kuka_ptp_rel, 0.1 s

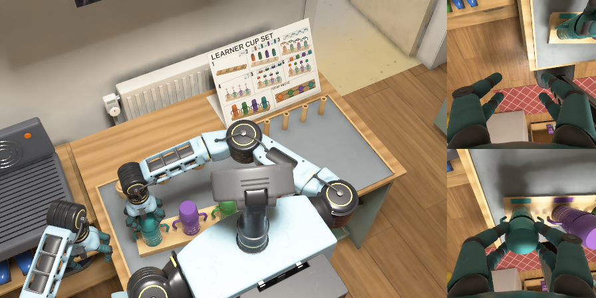R joints 95 -17 -100 68 -82 82 5, 381 171 166, 0 -1 -100, -18 -98 1, 35, tips 19 -24 130, 19 27 131, -19 27 131, -19 -26 131. L joints 129 101 -114 139 -83 105 -60, 301 343 245, 0 0 -100, -18 -98 0, 60, tips 19 38 131, 19 -38 131, -19 -39 131, -19 38 131. Torso joints 623. Base. Camera -320 229 1403, 54 -24 -81, -45 -89 -3

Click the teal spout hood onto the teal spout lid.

R: PTP_REL {A1 -0.51, A2 -0.19, A3 -0.45, A4 -0.40, A5 -0.24, A6 -0.40, A7 -0.19}
R: GRIP(20.2)
L: PTP_REL {A1 -0.03, A2 -0.06, A3 -0.05, A4 -0.12, A5 -0.03, A6 -0.06, A7 -0.07}
L: GRIP(60.1)
